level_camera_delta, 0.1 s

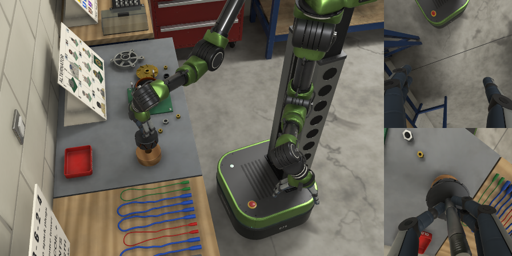R -221 1281 1081, 6 100 -6, 68 -9 -73, 7, tips 0 -12 144, 12 14 146, -12 10 146. L 340 1340 813, 0 100 0, 96 0 -28, 126, tips 0 75 145, 12 -74 147, -12 -74 147. Base. Camera 1439, -2 76 65, 100 3 0

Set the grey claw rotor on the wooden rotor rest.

R500505499499500500493t500532479i500472485m500473485 L501500501500500500500 B500500500
